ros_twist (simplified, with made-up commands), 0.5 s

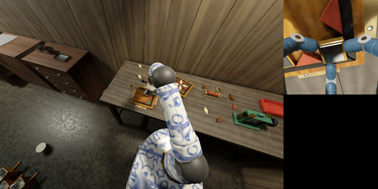R 524 271 828, 1 -1 -100, 74 -68 1, 42, tips 0 -29 133, 25 15 133, -25 15 133. Base. Camera 7 175 1583, 52 19 -83, 34 -94 0

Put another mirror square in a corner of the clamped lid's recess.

twist: {linear: {x: 0.005, y: -0.005, z: -0.014}, angular: {x: 0.00, y: 0.00, z: 0.00}}
gripper: {position: 0.027}
thumb: {thumb_x: 0.000, thumb_y: 0.000, thumb_z: 0.000}
index: {index_x: 0.000, index_y: 0.000, index_z: 0.000}
middle: {middle_x: 0.000, middle_y: 0.000, middle_z: 0.000}
cmd_vel: {linear: {x: 0.000, y: 0.000}, angular: {z: 0.000}}
